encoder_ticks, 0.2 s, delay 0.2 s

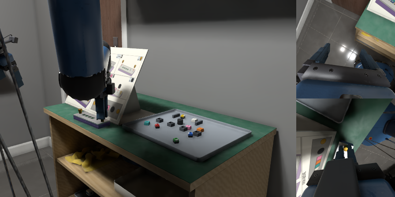R joints -24 7 96 0 -103 106, 443 -55 46, 0 0 -100, -99 -14 0, 15. L joints 20 -8 127 0 -91 150, 444 349 148, 44 16 -88, -12 -96 -24, 94. Torso joints 705. Camera -311 -495 329, 91 32 -25, 33 -94 0
1777,2127,3141,2050,873,3252,15,2278,1959,3489,2049,1016,3752,94,705

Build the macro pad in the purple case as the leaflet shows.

1777,2125,3141,2051,878,3800,0,2278,1959,3489,2049,1016,3752,94,705
